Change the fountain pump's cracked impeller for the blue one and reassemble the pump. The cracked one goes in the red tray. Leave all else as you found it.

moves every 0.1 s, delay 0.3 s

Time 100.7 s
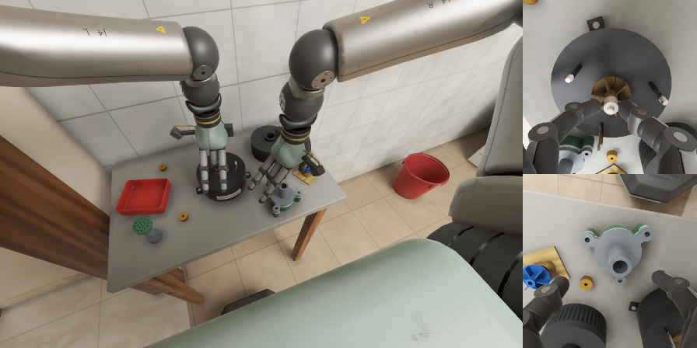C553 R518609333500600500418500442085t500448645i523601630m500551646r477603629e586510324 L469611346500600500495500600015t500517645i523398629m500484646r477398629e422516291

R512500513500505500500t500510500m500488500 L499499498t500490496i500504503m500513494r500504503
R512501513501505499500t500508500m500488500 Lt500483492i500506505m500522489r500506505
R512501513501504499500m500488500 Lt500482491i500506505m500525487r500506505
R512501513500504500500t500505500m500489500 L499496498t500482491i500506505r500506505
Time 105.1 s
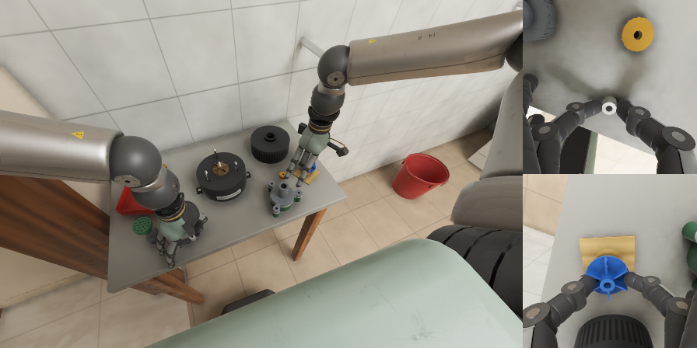C553 R538625356500600500434499425028t500476645i523590639m500522647r477586642e597524325 L453634300500600500569500573013t500515644i523422645m500485646r477422645e395520280

R499484499 Lt500502500i500488492r500488491
R499476499i500495502 Li500490492r500495496
R499475499 Li500492494r500492493
R500481498i500496502
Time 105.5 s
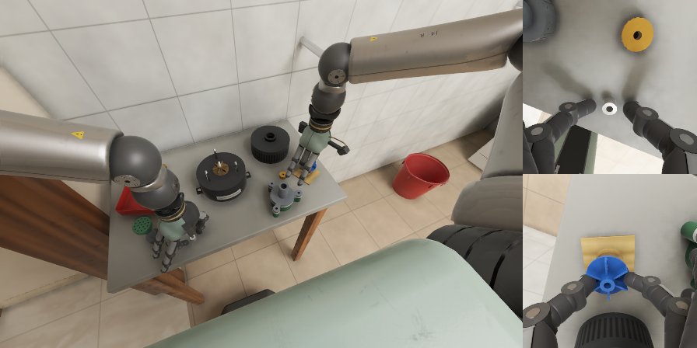C553 R538623356500600500434500425028t500476645i523583643m500522647r477584643e598524324 L453634300500600500568500573027t500523645i523407637m500478646r477405635e394520279

R500488498 Lr500496496
Li500499499r500497497
Lr500497497
Lr500497498
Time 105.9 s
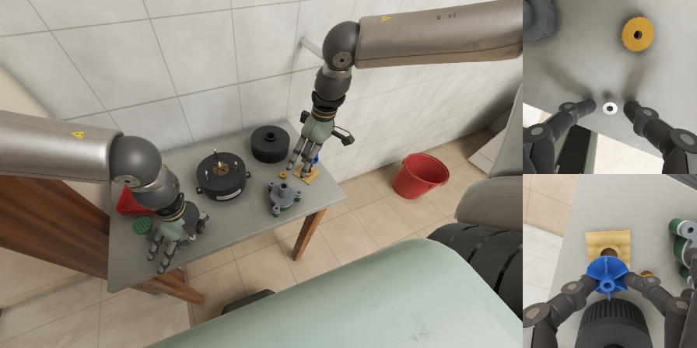C553 R538615356499600500434499425028t500476645i523579644m500522647r477584643e599521322 L453634300500600500568500573027t500523645i523398630m500478646r477400631e395520280

hold
R499496498501504500500e496495500 L500496499t500505500m500496500r500497497
R497491497501510500500 L500490499t500508500m500492500
R495482494500513500500 L500480500500501500500t500511500m500489500
